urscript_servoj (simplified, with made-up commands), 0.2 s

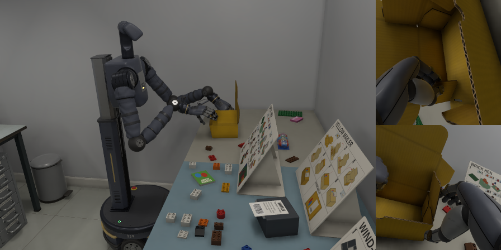R joints 8 18 -38 127 -29 -70 62, 514 -94 114, 57 16 -81, 81 -26 52, 75, tips 15 2 125, 21 94 125, 4 91 125, -13 91 122, -28 93 108. L joints 31 13 -30 93 23 -65 -42, 634 88 53, 50 24 -83, -44 90 -1, 0, tips 15 -45 121, 19 -57 125, 3 -54 124, -13 -51 120, -28 -53 109. Torso joints 683. Base. Camera 550 -1775 726, -9 93 -36, 100 8 -5
right: servoj([0.1434, 0.3096, -0.6562, 2.2186, -0.5009, -1.2266, 1.0832])
right: rq_move(56)
right: set_thumb([0.015, 0.002, 0.125])
right: set_index([0.021, 0.094, 0.125])
right: set_middle([0.004, 0.091, 0.125])
right: set_ring([-0.013, 0.091, 0.122])
right: set_little([-0.028, 0.093, 0.108])
left: servoj([0.5406, 0.2278, -0.5205, 1.6279, 0.4002, -1.1312, -0.7400])
left: rq_move(255)
left: set_thumb([0.015, -0.045, 0.121])
left: set_index([0.019, -0.057, 0.125])
left: set_middle([0.003, -0.054, 0.124])
left: set_ring([-0.013, -0.051, 0.120])
left: set_little([-0.028, -0.053, 0.109])
set_torso([0.683])
set_base([0.000, 0.000, 0.0000])

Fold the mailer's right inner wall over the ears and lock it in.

right: servoj([0.0706, 0.3234, -0.6899, 2.1670, -0.7306, -1.0717, 1.2303])
right: rq_move(59)
right: set_thumb([0.015, 0.002, 0.124])
right: set_index([0.021, 0.092, 0.125])
right: set_ring([-0.013, 0.092, 0.122])
left: servoj([0.5364, 0.2236, -0.5261, 1.6005, 0.4076, -1.1239, -0.7446])
left: set_thumb([0.021, -0.078, 0.100])
left: set_index([0.020, -0.033, 0.114])
left: set_middle([0.004, -0.045, 0.119])
left: set_ring([-0.012, -0.048, 0.119])
